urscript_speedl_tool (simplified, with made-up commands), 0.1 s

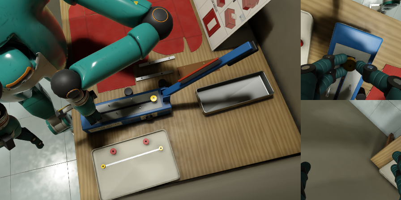R -360 544 50, -23 88 -42, 52 48 71, 126, tips 0 -75 146, 12 74 147, -12 74 147. L -227 734 228, 0 100 0, -50 1 86, 11, tips 0 15 144, 12 -14 145, -12 -12 146. Base. Camera 829, -4 94 34, 100 5 0

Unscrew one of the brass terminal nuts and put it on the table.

right: speedl(in_tool([0.000, 0.000, 0.000, 0.00, 0.00, 0.00]), a=5)
right: rq_move(0)
right: set_thumb([0.000, 0.000, 0.000])
right: set_index([0.000, 0.000, 0.000])
right: set_middle([0.000, 0.000, 0.000])
left: speedl(in_tool([0.003, 0.002, 0.000, 0.07, 0.04, -2.02]), a=5)
left: rq_move(255)
left: set_thumb([0.000, 0.000, 0.000])
left: set_index([0.000, 0.000, 0.000])
left: set_middle([0.000, 0.000, 0.000])
set_base([0.000, 0.000, 0.00])
